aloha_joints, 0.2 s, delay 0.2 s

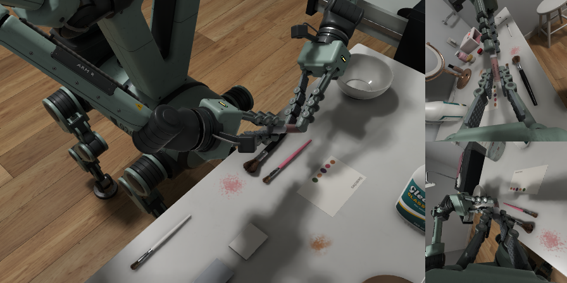R joints -27 138 9 115 30 39 146, 521 -125 117, 22 84 -50, 7 -53 -85, 16. L joints 94 49 -98 116 110 -19 128, 533 -55 92, 25 -88 -41, -89 -4 -46, 15. Torso joints 211. Camera 800 -579 700, -44 47 -76, 74 68 0
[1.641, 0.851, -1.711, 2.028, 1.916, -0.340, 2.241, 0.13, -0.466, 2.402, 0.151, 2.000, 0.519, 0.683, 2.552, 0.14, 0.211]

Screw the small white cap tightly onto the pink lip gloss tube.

[1.643, 0.854, -1.715, 2.028, 1.913, -0.342, 2.244, 0.00, -0.440, 2.393, 0.131, 2.000, 0.500, 0.698, 2.539, 0.29, 0.211]
